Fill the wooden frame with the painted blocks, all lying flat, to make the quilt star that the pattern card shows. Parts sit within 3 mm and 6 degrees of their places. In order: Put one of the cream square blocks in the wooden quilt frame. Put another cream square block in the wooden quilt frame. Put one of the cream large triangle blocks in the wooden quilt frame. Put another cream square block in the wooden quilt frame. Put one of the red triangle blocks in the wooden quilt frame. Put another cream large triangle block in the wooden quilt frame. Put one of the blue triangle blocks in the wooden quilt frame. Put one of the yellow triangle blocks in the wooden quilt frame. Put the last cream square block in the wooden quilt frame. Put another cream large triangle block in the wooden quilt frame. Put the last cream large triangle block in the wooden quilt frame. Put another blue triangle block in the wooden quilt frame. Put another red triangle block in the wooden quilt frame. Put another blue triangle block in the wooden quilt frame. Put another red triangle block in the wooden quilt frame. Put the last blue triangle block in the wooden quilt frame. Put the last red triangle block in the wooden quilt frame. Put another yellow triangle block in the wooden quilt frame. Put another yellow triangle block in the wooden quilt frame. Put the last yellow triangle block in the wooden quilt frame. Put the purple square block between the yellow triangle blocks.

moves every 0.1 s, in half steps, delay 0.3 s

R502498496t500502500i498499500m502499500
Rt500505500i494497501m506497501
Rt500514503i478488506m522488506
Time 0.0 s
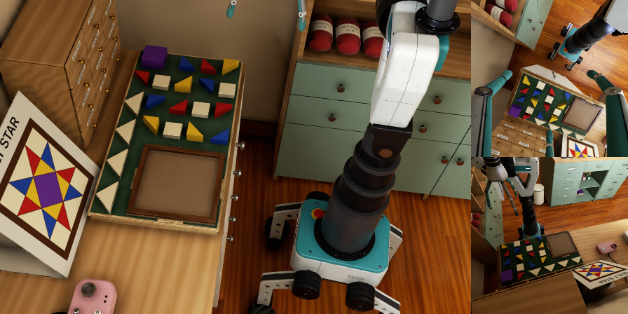C552 R535708519500600500479500402175t500404700i583548700m417548700e597613579

Rt500515503i478488506m522488506
Rt500515503i479487505m521487505
Rt500511501i478487503m522487503
Rt500510500i478487502m522487502
Rt500509499i482489500m518489500
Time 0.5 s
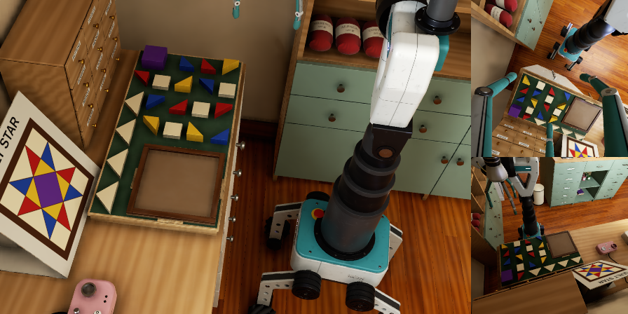C552 R535708519500600500479500402137t500419702i562536705m438536705e597613579

Rt500509499i488493499m512493499
Rt500509499i492496498m508496498
Rt500510498i493496497m507496497
Rt500509498i494496497m506497497
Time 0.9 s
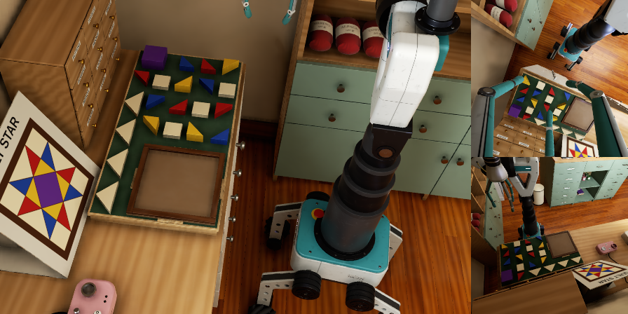C552 R535708519500600500479500402090t500432702i538522707m462522707e597613579

Rt500508498i494496497m506496497
Rt500505499i493496497m507496497
Ri493497496m507496496
hold
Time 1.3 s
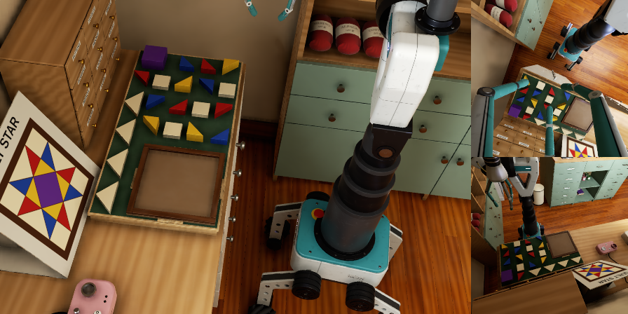C552 R535708519500600500479500402070t500444701i530517704m470517704e597613579

hold
hold
R504496495
hold
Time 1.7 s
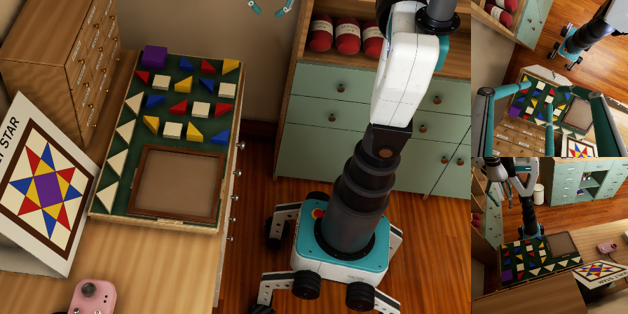C552 R535708519500600500479500402054t500448700i521513699m479512699e597613579

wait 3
B500500501
B499503506
B498509515
B497515526
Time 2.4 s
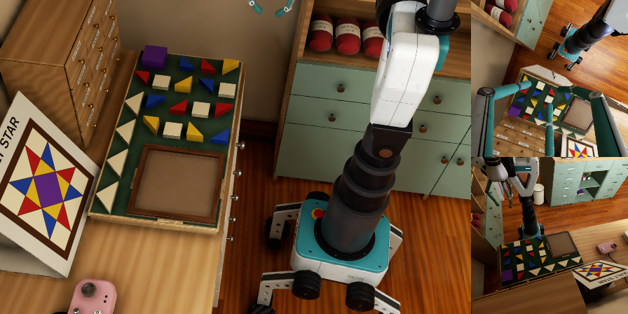C552 R536708519500600500479500402054t500448700i521513699m479512699e597613579

B496521537
B494526546
B493530555
B492533562
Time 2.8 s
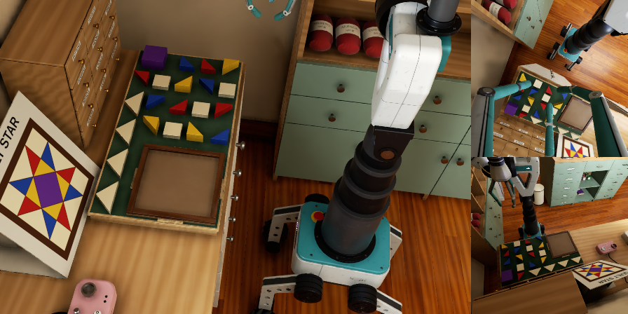C552 R534708511500600499485499401054t500448700i521513699m479512699e589612571

B490536568
B489539574
B489541578
B489543579
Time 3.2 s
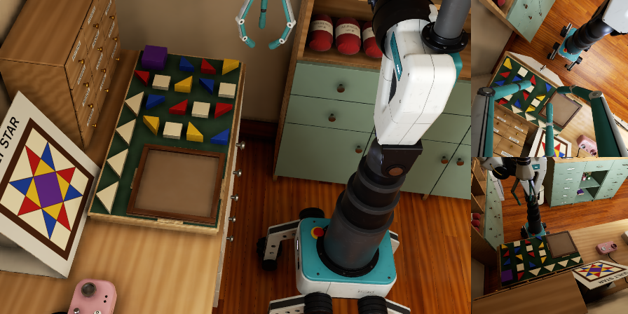C552 R530708486500600500499500400054t500448700i521513699m479512699e578612556

B488544580
B488543580
B489541578
B490539574
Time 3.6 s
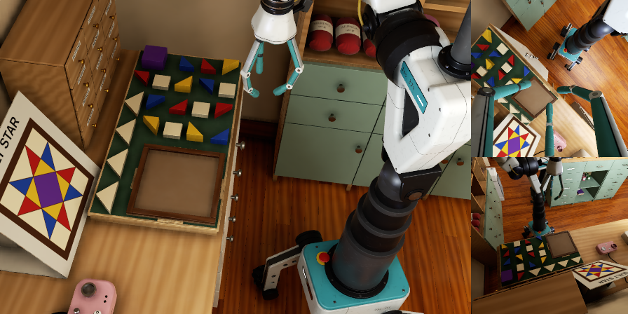C552 R532708443500600500525500403054t500448700i521513699m479512699e559613520

B490537568
B491534562
R504498502 B493530555
B494525547
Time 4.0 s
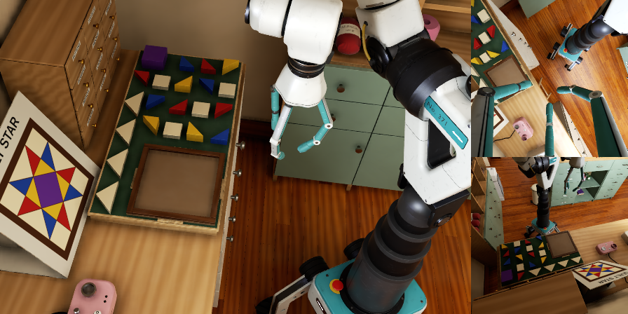C552 R541708411500600500544500410054t500448700i521513699m479512699e553613496

B495520537
B497515527
B498509516
B499503506
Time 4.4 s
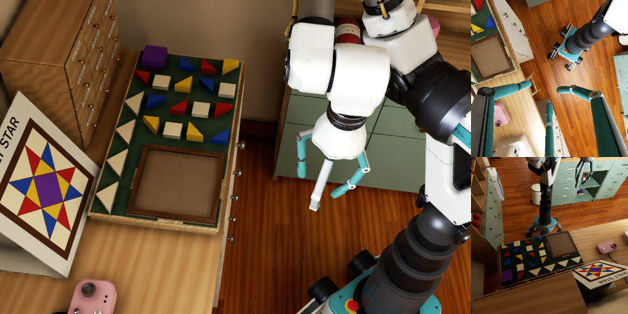C552 R555708384500600500560500420054t500448700i521513699m479512699e551613469

hold
hold
hold
hold
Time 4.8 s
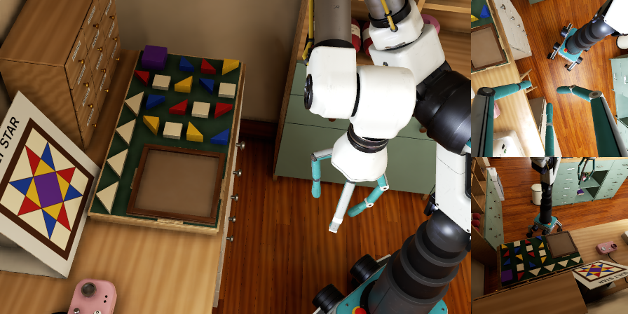C552 R560708378500600500563500422054t500448700i521513699m479512699e551613465

hold
R499504515500502500500e484516519
R491514538500506500500e479528543
R477530577500512500500e476546584
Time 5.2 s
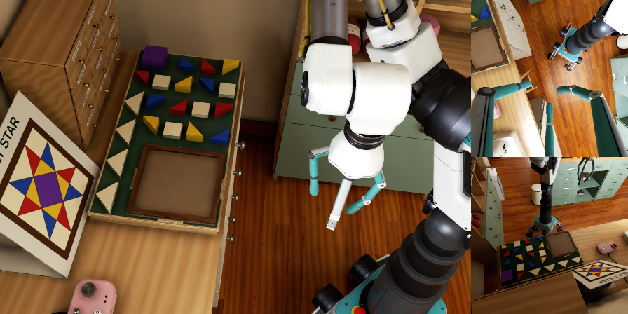C552 R559708379500600500563500422054t500448700i521513699m479512699e551613465

R464544614499518502500e479564619
R457554637499522502500e483584644
R455558647502524501500e486604657
R454560649502524501500
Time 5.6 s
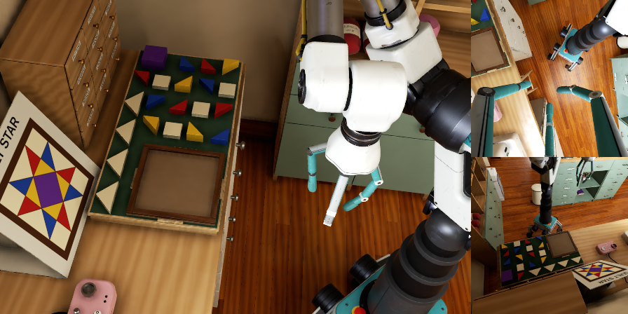C552 R557710384500600500561500421054t500448700i521513699m479512699e549616470

R454560644502522501500
R462552622502518501500
R473542595504514502500
R480534575504512502500
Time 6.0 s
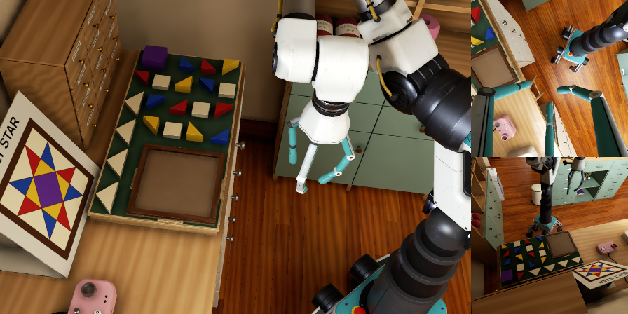C552 R550719406500600499551499414054t500448700i521513699m479512699e547631494

R482530567504512502500e488644563
R483526560504510502500e487650556
R486524553504508502500e499618544
R486522544504506502500e528556540
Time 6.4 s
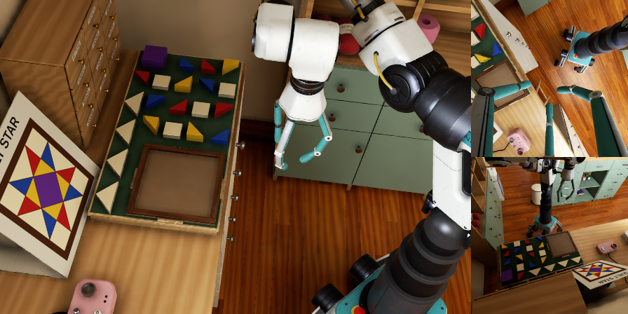C552 R544727423500600499543499409054t500448700i521513699m479512699e547652512

R490518540504506502500
R490516540502506501500
R490516540500508500500
R489516541500508500500
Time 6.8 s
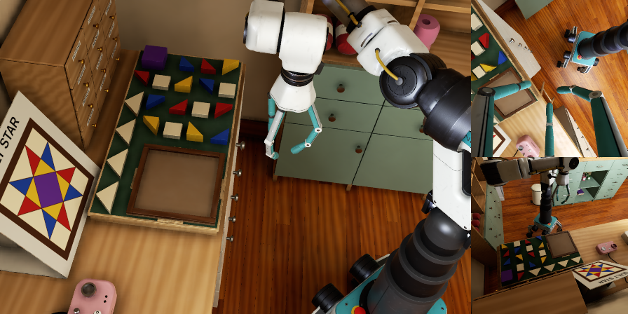C552 R541731433500600499538499407054t500448700i521513699m479512699e547671520

R485522550500510500500
R473536580500514500500
R463550611500518500500
R457562637499522502500
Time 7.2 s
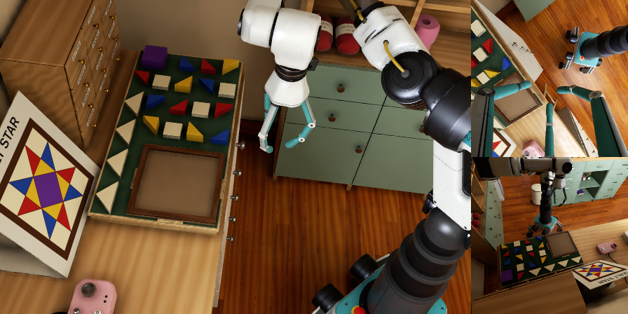C552 R539734439500600500535500406054t500448700i521513699m479512699e557666526

R454568649501524503500e633480532
R453572650501524503500
R452574652502524501500
R452576652502524501500
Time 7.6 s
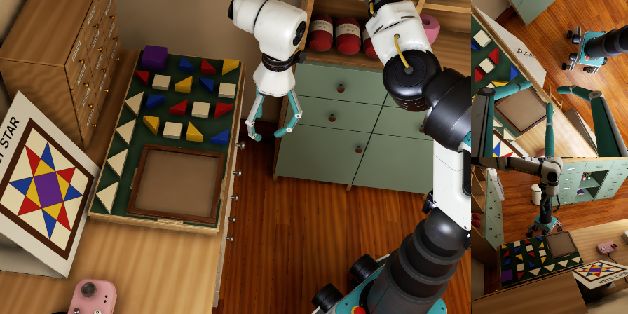C552 R533741454500600500527500404054t500448700i521513699m479512699e576659532

R454576653502524501500e543512512
R452576652502524501500e528520511
R452578652502524501500e509520509
R452578652502524501500e494516504
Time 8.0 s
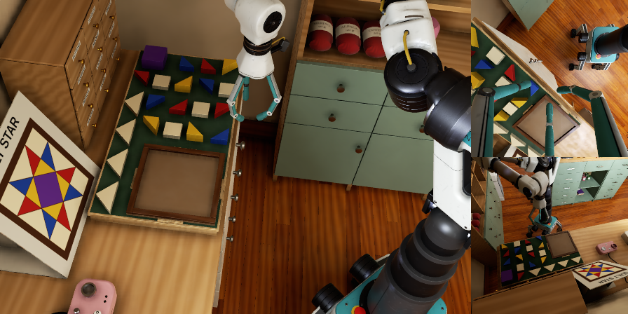C552 R525753477500600499514499401054t500448700i521513699m479512699e591658535

R456576645504522502500e485518504
R463564624504518502500e480522506
R472548593504514502500
R482528556
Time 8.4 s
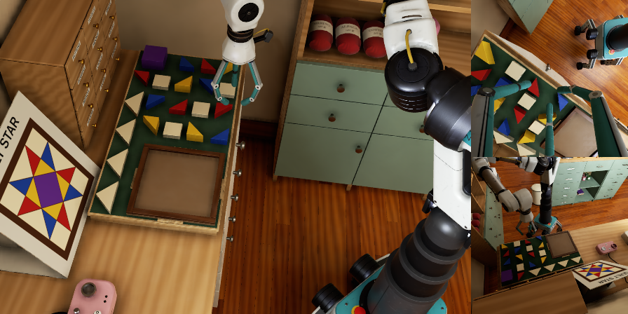C552 R517765501501600499501499400054t500448700i521513699m479512699e594661536

hold
R498502508501502503500
hold
hold
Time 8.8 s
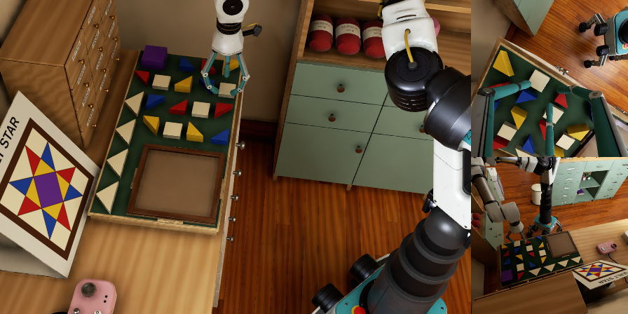C552 R512775518501600500492500400054t500448700i521513699m479512699e591663537

hold
hold
hold
R499496497
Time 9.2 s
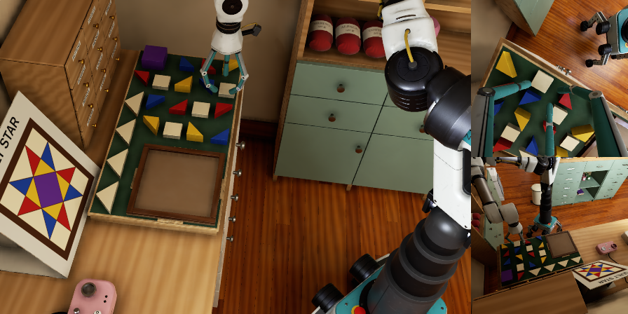C552 R512775519500600500491500400054t500448700i521513699m479512699e592663537

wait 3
R506482501
R511474505500502500500
R516490508500504500500
R518514509
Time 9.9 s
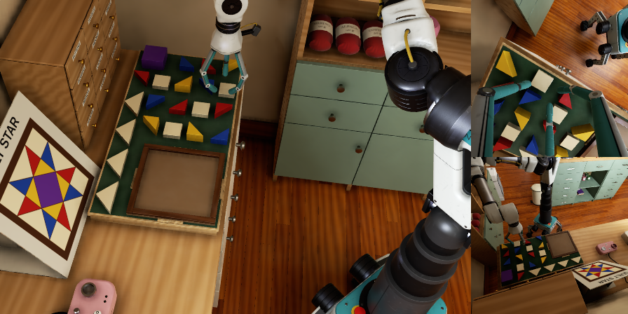C552 R511775519500600500491500400054t500448700i521513699m479512699e592663537

R514524507
hold
hold
R503500499
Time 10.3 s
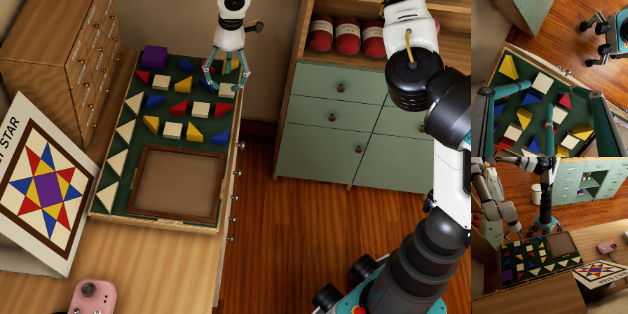C552 R513774521500600500490500401054t500448700i521513699m479512699e594662537

hold
hold
R501500498
R501504498
R500510500500502500500
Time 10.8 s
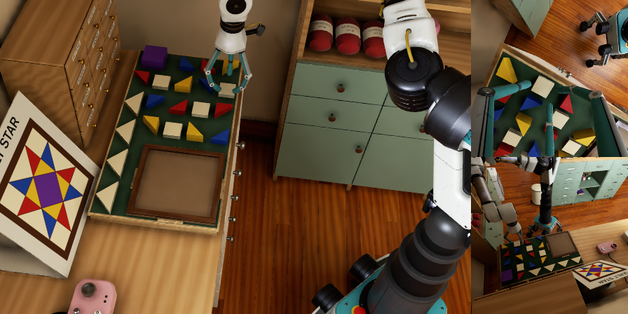C552 R514776521500600500490500401054t500448700i521513699m479512699e594663537

R500512500
R500514500
R500512500e489518504
R500512500
R503512499
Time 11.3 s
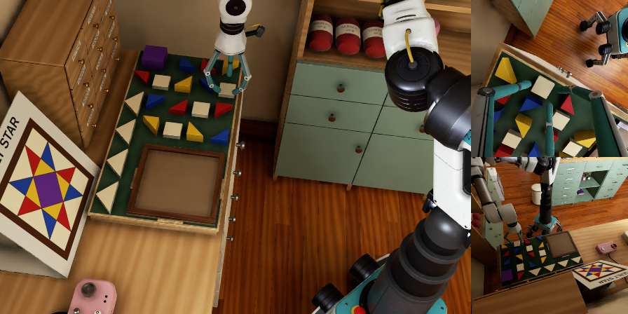C552 R514778521500600500489500401054t500448700i521513699m479512699e593663537

R503514499
R503514499
R501514498
R501514498
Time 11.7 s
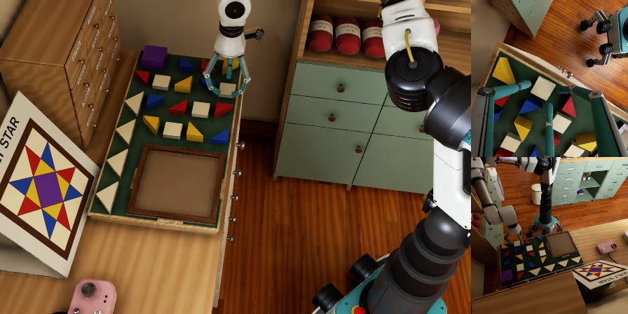C552 R514780521500600500489500401054t500448700i521513699m479512699e592665537

R501514498
R501514498
R501514498
R501512498
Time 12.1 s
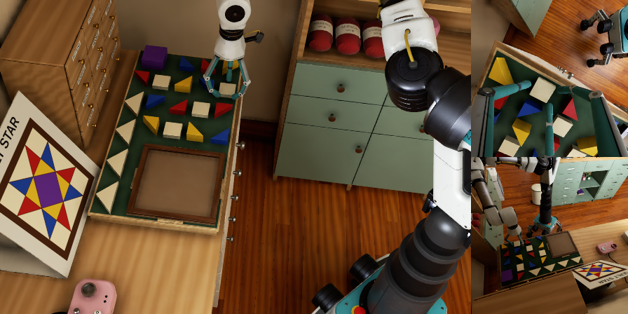C552 R514783522500600500489500401054t500448700i521513699m479512699e591665537

R502508496
R501498498i500500501m499500501
Rm500501501
Rt500501500
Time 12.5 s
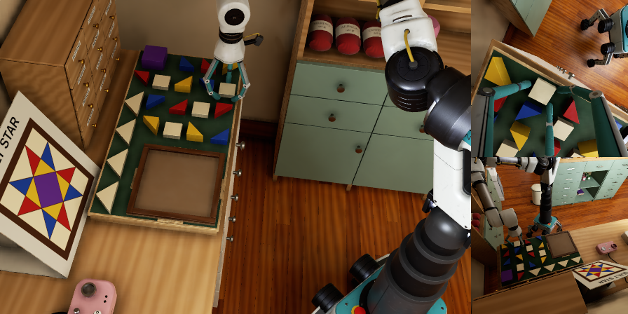C552 R514785521500600500489500401054t500448699i521512699m479512699e590666537

hold
R503498499
Rm499502501
R503496499
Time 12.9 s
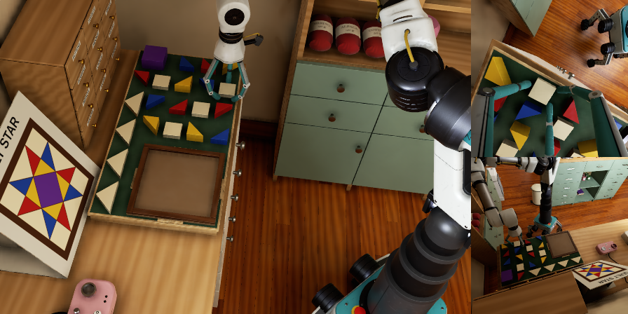C552 R514784522500600500489500401054t500449699i521513700m479512700e590666537

R503494499
R502492496m500500499
R502492496m499499499
Rm500499499
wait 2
Rt500502500i498498500m502499500
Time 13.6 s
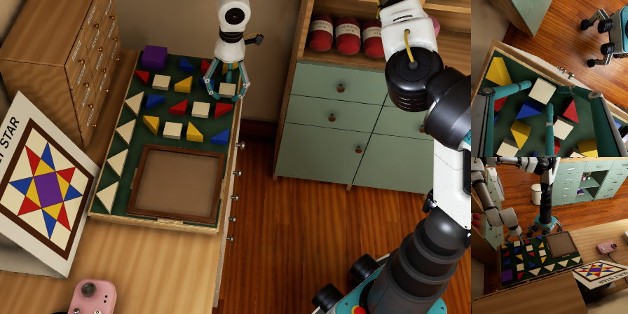C552 R514784521500600500489500401054t500449699i521513700m479512699e591665537

Rt500506500i496497500m503498501
Rt500506500
Rt500506500m503499500
Rt500504500
Rt500506500
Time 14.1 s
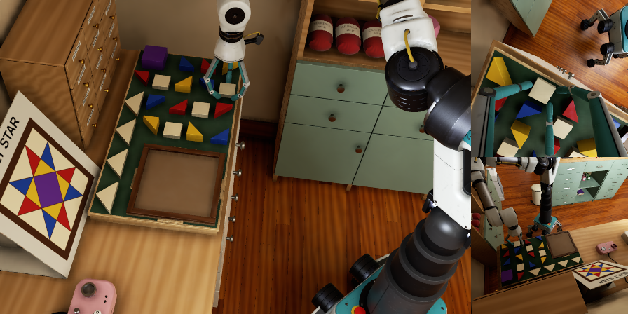C552 R514784521500600500489500401046t500454699i518510700m481511700e591665537

Rt500506500i499499499m501498500
Rt500506500
Ri499498499m502496499
Rt500505499i499496499m502494498
Rt500504499i499495499
Ri498494499m502494499
